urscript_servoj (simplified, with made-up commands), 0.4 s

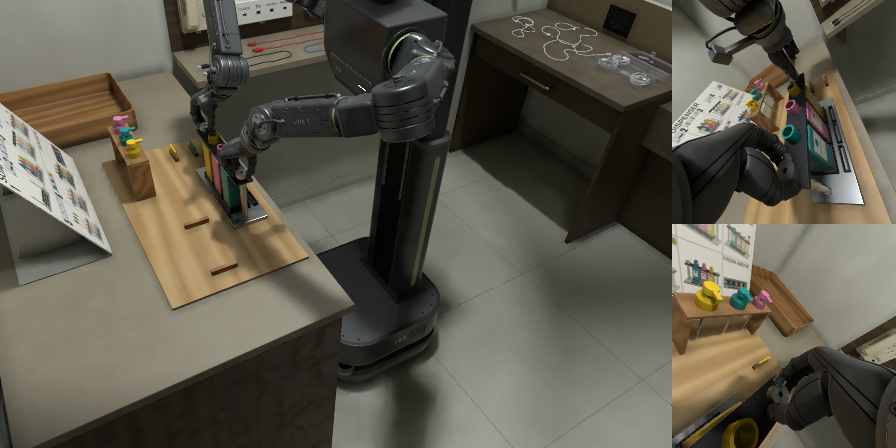R joints 124 11 -138 111 96 -78 157, 462 -134 954, 0 0 -100, 32 -95 0, 19, tips 13 23 104, 20 56 105, 5 54 105, -9 36 47, -18 35 43. L joints 111 46 -124 119 84 -30 15, 461 90 952, 0 0 -100, -51 86 0, 19, tips 14 -24 104, 20 -55 105, 5 -55 105, -8 -36 48, -19 -35 43. Torso joints 717. Base. Camera 818 1045 1698, -41 -63 -66, -86 51 4
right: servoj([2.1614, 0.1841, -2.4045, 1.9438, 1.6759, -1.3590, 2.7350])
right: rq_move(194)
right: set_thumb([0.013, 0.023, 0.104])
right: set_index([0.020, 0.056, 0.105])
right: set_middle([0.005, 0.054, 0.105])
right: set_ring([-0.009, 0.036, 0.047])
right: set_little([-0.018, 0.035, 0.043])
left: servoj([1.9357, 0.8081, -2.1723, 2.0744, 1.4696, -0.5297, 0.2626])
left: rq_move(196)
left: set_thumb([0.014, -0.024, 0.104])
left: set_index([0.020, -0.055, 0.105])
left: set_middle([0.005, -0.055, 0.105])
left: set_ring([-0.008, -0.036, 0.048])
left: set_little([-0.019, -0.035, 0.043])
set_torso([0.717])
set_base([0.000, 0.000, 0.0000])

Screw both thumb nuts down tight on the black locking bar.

right: servoj([2.1904, 0.2210, -2.4179, 2.0352, 1.5310, -1.2894, 2.6286])
right: rq_move(185)
right: set_thumb([0.012, 0.021, 0.104])
right: set_index([0.020, 0.057, 0.105])
right: set_middle([0.005, 0.057, 0.105])
right: set_little([-0.018, 0.035, 0.042])
left: servoj([1.9243, 0.8110, -2.1516, 2.1325, 1.1955, -0.6144, 0.6780])
left: rq_move(179)
left: set_thumb([0.013, -0.020, 0.104])
left: set_index([0.020, -0.057, 0.105])
left: set_middle([0.005, -0.058, 0.105])
left: set_ring([-0.008, -0.035, 0.049])
left: set_little([-0.019, -0.035, 0.045])
set_base([0.000, 0.000, -0.0002])
